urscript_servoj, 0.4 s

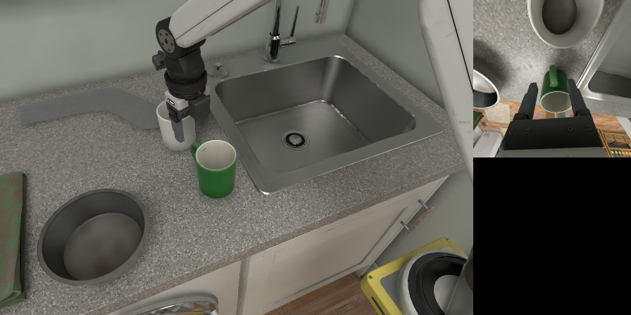R joints -26 33 95 0 52 5, 546 211 1029, 0 0 -100, 36 -93 0, 48. Camera 112 317 1446, 60 -28 -75, -40 -92 3
servoj([-0.4513, 0.5802, 1.6623, 0.0020, 0.8990, 0.0834])
rq_move(75)

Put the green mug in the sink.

servoj([-0.4505, 0.6146, 1.6738, 0.0006, 0.8519, 0.0837])
